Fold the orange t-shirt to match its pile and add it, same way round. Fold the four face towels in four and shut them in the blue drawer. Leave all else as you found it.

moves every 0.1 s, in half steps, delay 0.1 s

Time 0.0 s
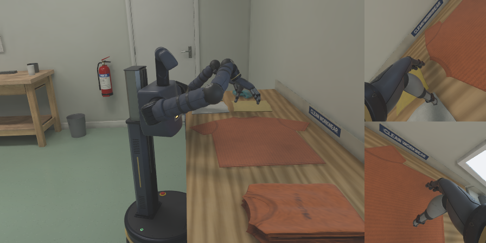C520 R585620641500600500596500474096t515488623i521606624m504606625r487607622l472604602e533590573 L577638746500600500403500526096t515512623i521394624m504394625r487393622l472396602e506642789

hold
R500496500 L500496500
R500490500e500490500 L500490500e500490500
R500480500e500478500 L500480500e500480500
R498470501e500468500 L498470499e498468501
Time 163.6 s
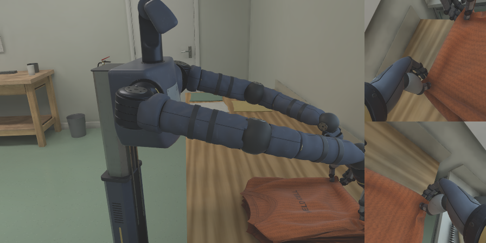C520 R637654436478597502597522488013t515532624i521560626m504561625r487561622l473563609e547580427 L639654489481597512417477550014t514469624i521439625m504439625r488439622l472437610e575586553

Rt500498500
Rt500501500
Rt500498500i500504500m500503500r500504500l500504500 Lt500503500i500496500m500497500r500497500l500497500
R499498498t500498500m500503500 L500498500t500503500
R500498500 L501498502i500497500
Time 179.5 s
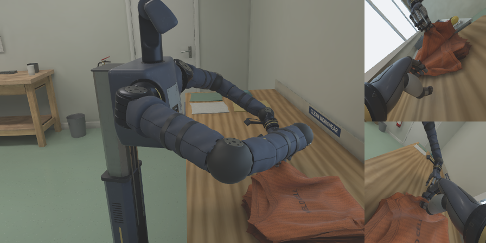C520 R580627479501596527503473596000t516537624i521552625m504552625r488547622l472549609e526577389 L599652533507591458484542589043t514482624i521423625m504424625r487424622l472421610e540587622

R502496493
hold
hold
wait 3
L494500493i500501500r500501500l500501500
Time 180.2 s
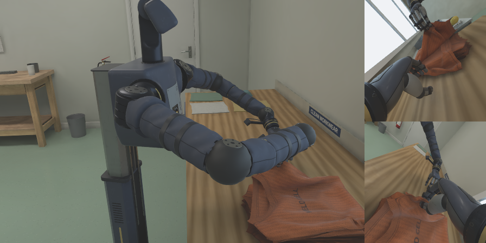C520 R580627478501596527504473596000t516537624i521552625m504552625r488547622l472549609e525578388 L599652533507591458484542589043t514482624i521423625m504424625r487424622l472421610e540587622

L487502485502502501500m500501500
L475504474506506500500
L468506464508508500500
L466514458509508502500
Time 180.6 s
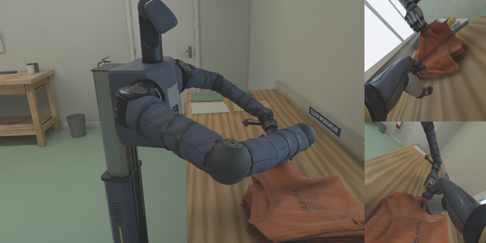C520 R580627478501596527504473596000t516537624i521552625m504552625r488547622l472549609e525578388 L595653529506592461487539591043t514482624i521424625m504425625r487424622l472422610e540587622

L466520458509510502500
L467522460509510502500e525500480
L470526463509510502500
R500500500 L476528468510510499500
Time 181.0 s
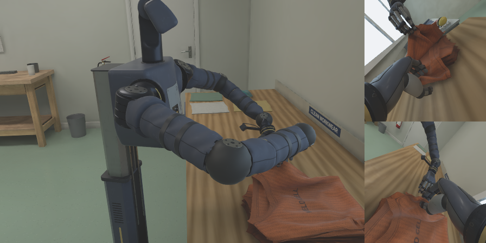C520 R580627478501596527504473596000t516537624i521552625m504552625r488547622l472549609e525578388 L588657521502594467493533594042t514482624i521424625m504425625r487424622l472422610e545588618

L477532471510508499500
L482536476508506500500
L486538481507506502500
L492530486506504500500
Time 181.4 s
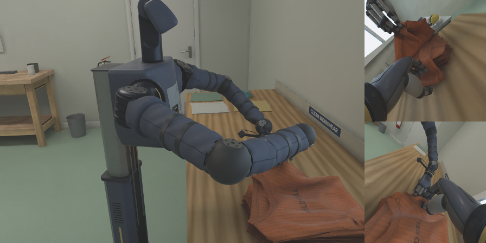C520 R580627478501596527504473596000t516537624i521552625m504552625r488547622l472549609e525578388 L584665515501596474499526596042t514482624i521424625m504425625r487424622l472422610e550590613

L496522493504502499500
L497518497
L498518499
L499514498
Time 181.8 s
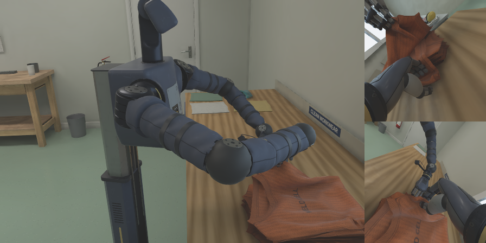C520 R580627478501596527504473596000t516537624i521552625m504552625r488547622l472549609e525578388 L583670514500597475500525597042t514482624i521424625m504426625r487424622l472422610e551592610

L499512498m500498500
Lm500497500
hold
L499506496t501498500i500501500m500499500r500506500l500507500
Lt501493499i500504499m500501500
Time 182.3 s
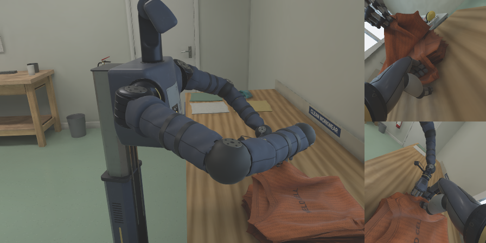C520 R580627478501596527504473596000t516537624i521552625m504552625r488547622l472549609e525578389 L583671514501597475500525597042t514482624i521424625m504426625r487424622l472422610e551594610

Lt501487498i500507499m500503500
Lt502483497i500509499m500504500r500502500
Lt500504501i500499501m500498501r500496500l500496500
hold
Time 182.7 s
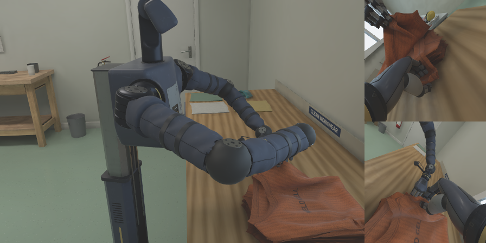C520 R580627478501596527504473596000t516537624i521552625m504552625r488547622l472549609e525578388 L583672513500597475500525597025t516470622i521431625m504430624r487430622l472429610e551594609

L500500500t499509502i500497500m500497501r500498500l500498500
hold
Lt499504501i500501500m500498501
hold
Lt499505501
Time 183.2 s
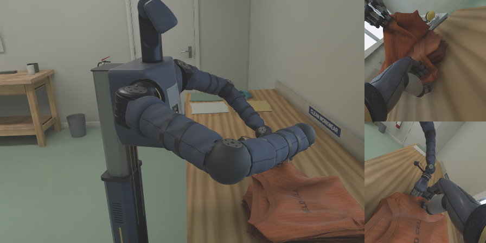C520 R580627478501596527504473596000t516537624i521552625m504552625r488547622l472549609e525578388 L583671513500597476500524597031t515475624i521429625m504429625r487428622l472426610e551594609

Lt499500500m499500500r500507500l500507500
Lt500495499i500503499m500502499
L499502498t501490498i500506499m500503499
Lt501485496i500508498m500504499
Lt501487497i500507499m500504500
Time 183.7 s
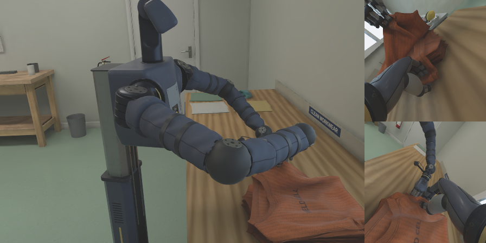C520 R580627478501596527504473596000t516537624i521552625m504552625r488547622l472549609e525578388 L583671513500597476500524597025t515471623i521432625m504431625r487434622l472432610e551594609

Lt500491498i500505499m500504500r500502500l501502500
Lt500495499i500504499r500503500l501503500
Lt500496499i500503499m500503499r500504500l500504500
Lt500497499i500503499m500503499r500504500l500503500
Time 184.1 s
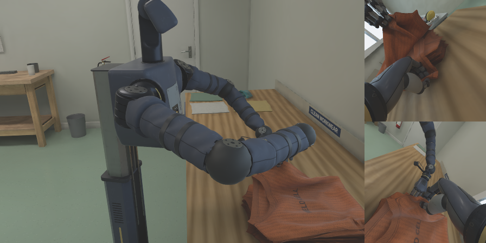C520 R580627478501596527504473596000t516537624i521552625m504552625r488547622l472549609e525578388 L583672513500597476500524597006t516458620i521439623m504436624r488436622l473434610e551594609

L501500498t500497500l500502500
Li500502500m500502500l500502500
Li500503500m500502500
Lt500497499m500502500r500502500l500502500
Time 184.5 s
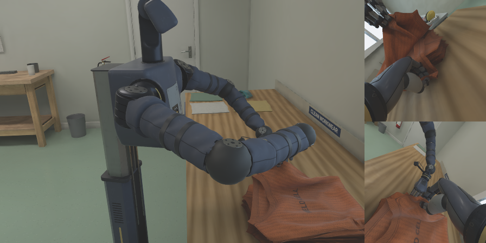C520 R580627478501596527504473596000t516537624i521552625m504552625r488547622l472549609e525578388 L583672513500597476500524597001t516456620i521441623m504439624r488440622l472437610e552594609

Lt500496499i500504500m500503500l500502500
Li499504499r500502500l500502500
L499500498t501495499i499505499m500502500r500502500l500502500
Lm500502499r500502500l500502500
Lt501494498i500506499m500502500
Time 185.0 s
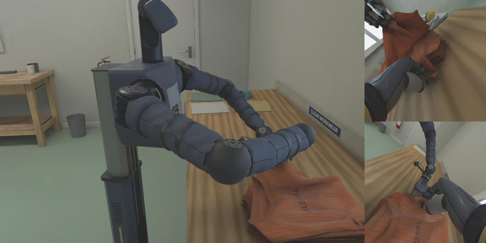C520 R580627478501596527504473596000t516537624i521552625m504552625r488547622l472549609e525578388 L583672512500597476500524597000t516456621i520442624m504442624r488443622l472441610e552594609

Lm500503500r500502500l500502500
Lt501494498i500507498
Lt501493497m500503499r500502500l500502500
Lt501492497i500507497
hold
hold
Li499508498
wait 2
Lr500501500l500501500
L500496500t501491497m501502500
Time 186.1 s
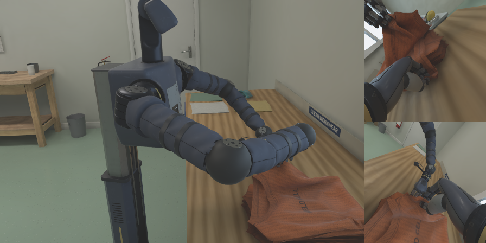C520 R580627478501596527504473596000t516537624i521552625m504552625r488547622l472549609e525578388 L583672512500597476500524597000t516456622i521442625m504444624r488446622l472444610e552594609

L501492502498500501500i500508497
L499486504494500502500
L499478504492500500500i500509497m500503499r500501500l501501500e491494513
L499470504489500499500t501491496
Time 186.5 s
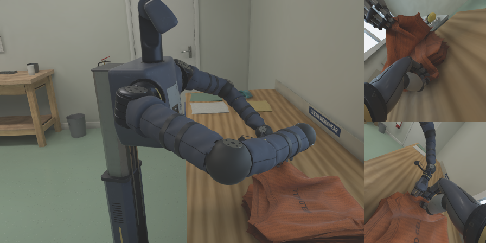C520 R580627478501596527504473596000t516537624i521552625m504552625r488547622l472549609e525578388 L583669513500596473500527596000t516455622i521442625m505444625r488447622l472445610e551594610

L501466502487500500500i499509497
L498466501488500502500
L499464496488500502500
L500462494489500499500
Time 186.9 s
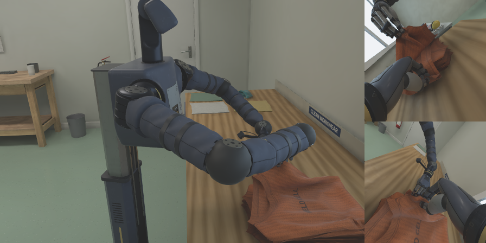C520 R580627478501596527504473596000t516537624i521552625m504552625r488547622l472549609e525578388 L583662513500594465500535594000t516456622i521442625m504445624r488448622l473446610e548593613

L498464488489500499500
L499466482490500501500
L500468479490500501500
L499474475490500501500
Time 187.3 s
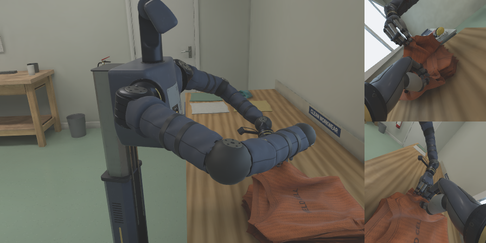C520 R580627478501596527504473596000t516537624i521552625m504552625r488547622l472549609e525578388 L583654510500591458500542591000t516456622i521442625m504445624r488448622l473446610e546593614

L499480475489500499500
L498488473489500499500e505510490
Re499494498 L497490470490500501500
L498492465490500501500
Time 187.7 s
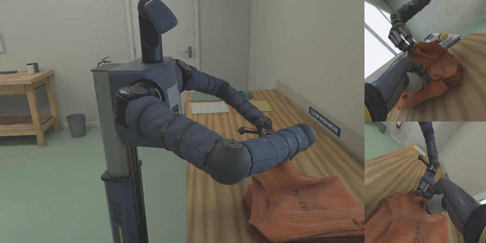C520 R580627478501596527504473596000t516537624i521552625m504552625r488547622l472549609e525578388 L582650504500587451500549587000t516456622i521442625m504445624r488448622l473446610e547595613

L497494461489500499500
L497498463489500499500
L498502465492500500500
L498506467
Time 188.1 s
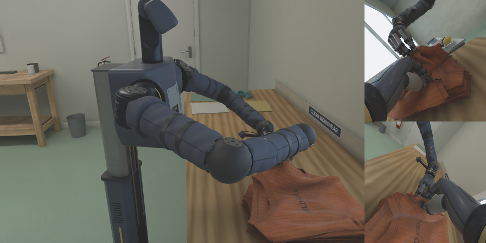C520 R580627478501596527504473596000t516537624i521552625m504552625r488547622l472549609e525577388 L582649495500583444500556583000t516456622i521442625m504445624r488448622l473446610e548600609

L497512468498500499500
L497516468496500499500
L498518471
L499514477
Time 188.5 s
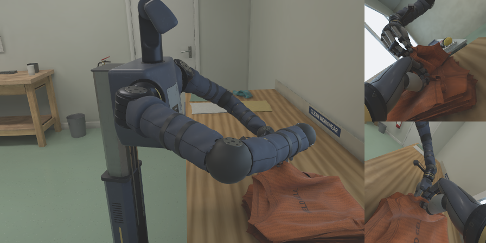C520 R580627478501596527504473596000t516537624i521552625m504552625r488547622l472549609e525577388 L582652488500581442500558581000t516456622i521442625m504445624r488448622l473446610e550604604

L498512486
L498506492498500501500
L499502496
L500500500
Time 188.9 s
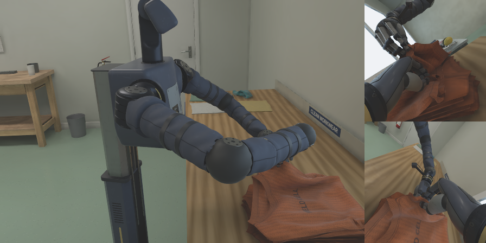C520 R580627478501596527504473596000t516537624i521552625m504552625r488547622l472549609e525577388 L581654485500581441500559581000t516456622i521442625m504445624r488448622l473446610e550607601

hold
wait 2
L499504498
L499508496
L501508496
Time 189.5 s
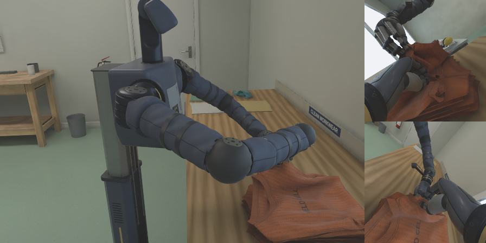C520 R580627478501596527504473596000t516537624i521552625m504552625r488547622l472549609e525577388 L581654485500581441500559581000t516456622i521442625m504445624r488448622l473446610e550608600

L501508496
L499504496t500495498i500507498m500502499r500499500l500499500
L499500496t499504501i500502499m500498500r500495500l499495500e506494498
L499496496t499510502i500498500m500495501r500493500l499492500
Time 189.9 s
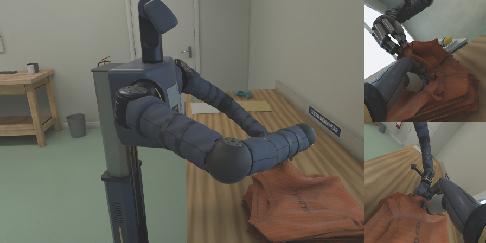C520 R580627478501596527504473596000t516537624i521552625m504552625r488547622l472549609e525577388 L582656484500581441500559581000t516456622i521442625m504445624r488447622l473445610e550609599

Lt499512502i500496500m500493501r500492500l500495499
L499496498t500512502i500494501m500494501r500493500l500493500
Lt500507501i500496500m500496500
L499498498t500506501i500496500m500496500r500495500l500494500
